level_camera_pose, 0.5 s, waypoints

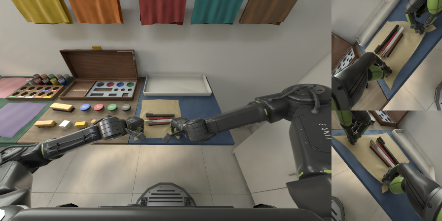R 53 514 289, -1 100 0, -35 -1 94, 0, tips 17 52 119, 25 55 125, 6 46 121, -10 43 56, -22 42 51. L -134 514 293, 0 100 0, -35 0 -94, 0, tips 14 -48 124, 23 -49 125, 3 -45 125, -13 -46 122, -28 -49 109. Base. Head 0 49. Camera 1328, 0 75 66, 100 0 0
R513629322499600500465499594000t500500500i500500500m500500500r500500500l500500500 L467629323500600500465500406000t500500500i500500500m500500500r500500500l500500500 B500500500 E500500

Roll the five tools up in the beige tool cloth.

R513629322499600500465500594000t502513493i496489495m499496498r500499500l501500501 L467626323500600505465505406000t503484492i497509496m501500498r499494500l499495501
